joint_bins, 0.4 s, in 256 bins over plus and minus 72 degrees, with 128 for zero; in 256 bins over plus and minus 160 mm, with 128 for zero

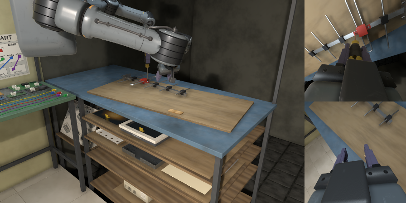R joints 70 23 -85 88 -47 5 59, 501 91 212, 0 71 -71, 100 0 0, 50. L joints 94 43 -130 39 -67 30 -96, 567 574 190, 0 -1 -100, 12 99 -1, 33. Torso joints 588. Base. Camera 66 -1032 568, 29 88 -38, 95 -32 0

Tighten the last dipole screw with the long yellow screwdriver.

128 128 128 128 128 128 128 137 128 129 133 127 124 125 83 63 127 128 128 128
